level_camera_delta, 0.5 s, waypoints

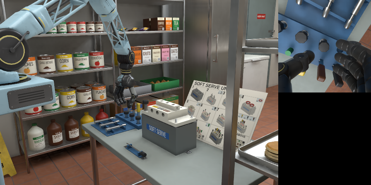R -95 406 1453, -5 100 2, -83 -5 55, 42, tips 0 -33 176, 30 31 178, 0 32 178, -30 31 178. Base. Camera 527, -1 23 97, 100 3 0

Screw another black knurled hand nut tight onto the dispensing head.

R500503500501488500501t500501500i500500500m500500500r500499500 B500500500
